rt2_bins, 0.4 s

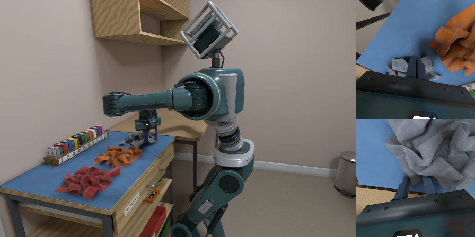R 476 -161 813, 3 2 -100, 87 50 3, 34. L 416 20 861, 17 -16 -97, 73 68 2, 2. Base. Camera -217 1005 1303, 38 -88 -27, -92 -39 -2

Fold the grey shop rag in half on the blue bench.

0 130 130 128 127 129 128 199 128 128 128 128 128 128 255 128 128 128
